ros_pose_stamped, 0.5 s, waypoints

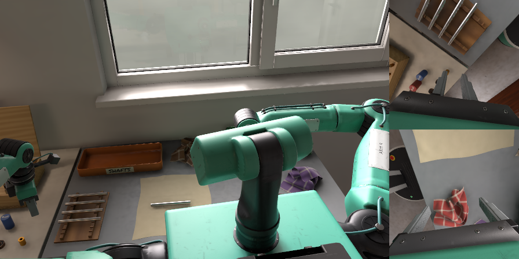R 457 -98 134, -1 0 -100, 100 -7 -1, 110. L 432 551 153, 8 8 -99, -92 -37 -10, 30. Base. Camera -327 146 829, 85 -10 -52, -14 -99 -4
right_pose: {position: {x: 0.4572, y: -0.0984, z: 0.1340}, orientation: {x: -0.731, y: -0.683, z: 0.003, w: 0.003}}
right_gripper: {position: 0.1100}
left_pose: {position: {x: 0.4318, y: 0.5505, z: 0.1529}, orientation: {x: -0.828, y: 0.558, z: -0.009, w: 0.057}}
left_gripper: {position: 0.0302}
base: {forward: 0.0000, left: 0.0000, turn_left: 0.000}

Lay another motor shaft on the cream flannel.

right_pose: {position: {x: 0.4573, y: -0.0988, z: 0.1340}, orientation: {x: -0.731, y: -0.683, z: 0.003, w: 0.002}}
left_pose: {position: {x: 0.4325, y: 0.5377, z: 0.1104}, orientation: {x: -0.803, y: 0.596, z: -0.020, w: 0.013}}
